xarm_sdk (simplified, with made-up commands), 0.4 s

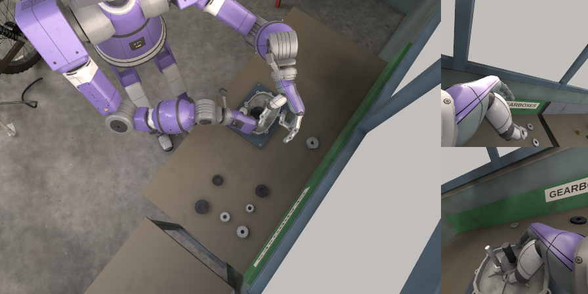R 418 266 52, -20 75 -64, 97 26 0, 34, tips 15 12 125, 15 77 125, 6 45 62, -10 43 56. L 552 202 303, 35 -74 -58, -91 -42 0, 43, tips 15 -7 124, 15 -87 125, 6 -43 74, -10 -40 66. Base. Camera 711 -52 1081, -24 13 -96, 49 87 -1
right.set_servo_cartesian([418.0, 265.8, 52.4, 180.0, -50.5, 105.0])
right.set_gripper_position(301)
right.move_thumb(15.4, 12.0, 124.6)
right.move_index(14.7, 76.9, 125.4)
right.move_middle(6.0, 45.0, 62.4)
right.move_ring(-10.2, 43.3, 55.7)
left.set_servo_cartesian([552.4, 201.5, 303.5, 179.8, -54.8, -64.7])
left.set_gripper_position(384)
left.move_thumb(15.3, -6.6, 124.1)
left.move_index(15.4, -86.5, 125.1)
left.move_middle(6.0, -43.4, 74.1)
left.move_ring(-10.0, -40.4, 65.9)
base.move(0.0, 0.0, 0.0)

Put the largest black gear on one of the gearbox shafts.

right.set_servo_cartesian([418.2, 265.9, 51.1, 180.0, -50.5, 104.9])
right.set_gripper_position(335)
right.move_thumb(15.2, 9.0, 124.7)
right.move_index(14.6, 80.2, 125.6)
right.move_middle(6.0, 45.0, 62.3)
right.move_ring(-10.2, 43.4, 55.7)
left.set_gripper_position(389)
left.move_thumb(15.4, -6.5, 124.0)
left.move_index(15.4, -86.6, 125.1)
left.move_middle(6.0, -43.4, 74.2)
left.move_ring(-10.0, -40.4, 66.0)
